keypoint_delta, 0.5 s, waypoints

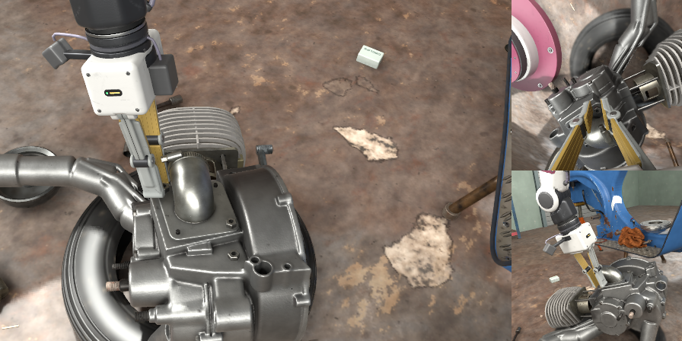R -71 548 396, 19 94 -27, 14 25 96, 18. Camera 871, 8 79 60, 99 -10 0

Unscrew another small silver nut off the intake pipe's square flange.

R501502507492501503503494479
